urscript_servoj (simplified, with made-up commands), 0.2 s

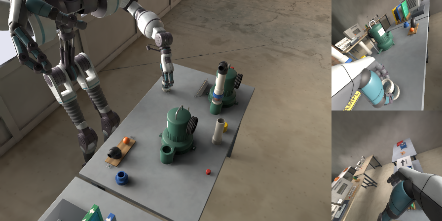R joints 21 121 25 125 -99 70 -25, 619 -372 784, 79 34 -51, 22 -93 -28, 119, tips 21 -14 152, 30 130 154, 6 130 155. L joints -33 47 21 132 56 -47 -16, 328 378 77, -1 -1 -100, -86 51 0, 42, tips 22 -27 153, 34 -89 154, 9 -91 154. Torso joints 515. Base. Camera 1171 -657 1125, -45 55 -70, 77 64 1
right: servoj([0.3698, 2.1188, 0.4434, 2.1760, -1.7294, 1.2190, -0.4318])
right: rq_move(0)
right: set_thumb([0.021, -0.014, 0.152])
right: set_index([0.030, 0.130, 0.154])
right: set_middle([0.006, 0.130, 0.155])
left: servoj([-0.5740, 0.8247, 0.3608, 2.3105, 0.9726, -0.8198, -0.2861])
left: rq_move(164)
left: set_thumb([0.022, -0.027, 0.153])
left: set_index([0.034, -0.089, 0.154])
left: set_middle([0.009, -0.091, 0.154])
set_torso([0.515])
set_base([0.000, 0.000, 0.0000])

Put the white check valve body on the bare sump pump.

left: servoj([-0.5763, 0.8248, 0.3667, 2.3196, 0.9712, -0.8259, -0.2794])
left: rq_move(198)
left: set_thumb([0.024, -0.055, 0.146])
left: set_index([0.032, -0.074, 0.151])
left: set_middle([0.009, -0.076, 0.150])
set_base([0.000, 0.000, -0.0001])
